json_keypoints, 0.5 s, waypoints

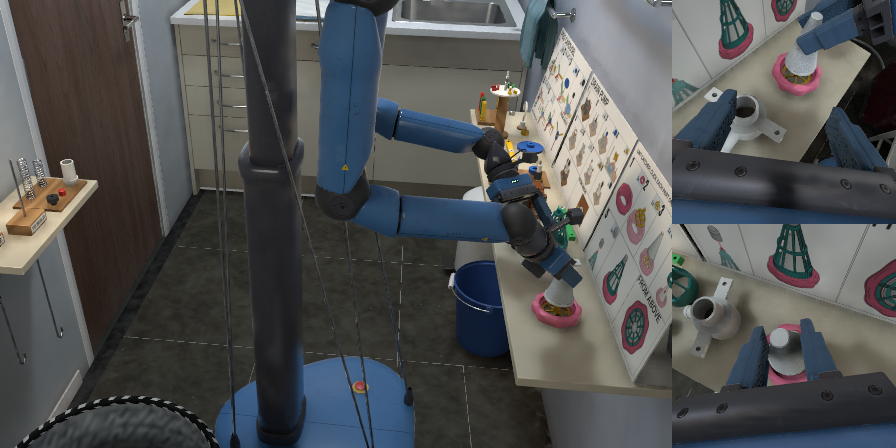R 498 -100 903, 60 37 -70, 53 -85 0, 35. L 442 37 918, 44 -70 -56, -85 -53 0, 94. Base. Camera 147 -1222 1689, -9 84 -53, 99 12 2
{"right": {"points": [425.7, -144.9, 987.5, 483.6, -76.7, 902.9, 512.8, -123.5, 903.1]}, "left": {"points": [389.8, 121.7, 984.9, 393.6, 7.1, 917.6, 490.6, 67.0, 917.8]}, "base": [0.0, 0.0, 0.000]}

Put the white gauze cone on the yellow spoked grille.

{"right": {"points": [426.5, -145.7, 984.8, 484.4, -78.1, 900.1, 512.3, -122.6, 900.0]}, "left": {"points": [390.1, 121.5, 984.7, 393.9, 7.0, 917.5, 490.9, 66.9, 917.6]}, "base": [0.2, -0.2, 0.000]}
